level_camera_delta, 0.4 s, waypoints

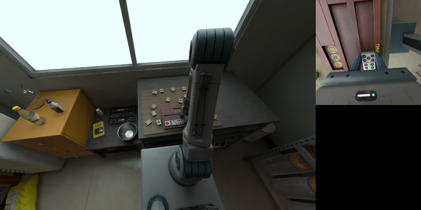R 193 695 383, 0 100 0, 13 0 -99, 39. Base. Camera 734, 0 79 61, 100 0 0

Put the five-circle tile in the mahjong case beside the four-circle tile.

R499501500500500500490 B500500500
